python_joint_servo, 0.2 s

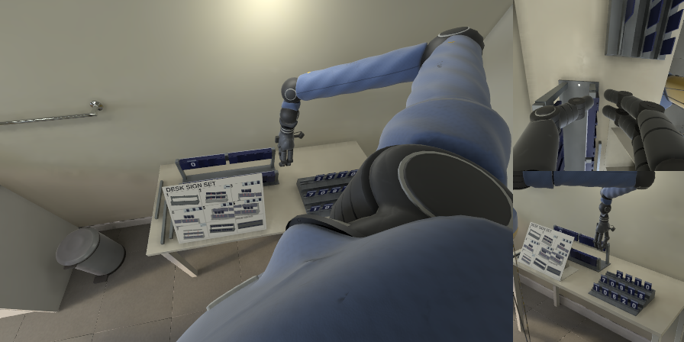R joints 91 80 -117 111 -67 -5 -31, 523 -590 196, -5 5 -100, -86 51 7, 15, tips 0 -20 176, 15 18 178, -15 18 178. Torso joints 885. Base. Head -41 52. Camera 112 -60 953, 46 -40 -79, -65 -76 0
arm.servo_j([1.595, 1.404, -2.043, 1.935, -1.169, -0.091, -0.533])
arm.gripper.move(0.015)
arm.move_thumb(0.000, -0.020, 0.176)
arm.move_index(0.015, 0.018, 0.178)
arm.move_middle(-0.015, 0.018, 0.178)
torso.move(0.885)
base.move(0.000, 0.000, 0.000)
head.move(-0.713, 0.905)

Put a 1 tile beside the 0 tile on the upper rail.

arm.servo_j([1.578, 1.496, -2.038, 1.936, -1.166, -0.104, -0.624])
arm.gripper.move(0.016)
head.move(-0.710, 0.905)
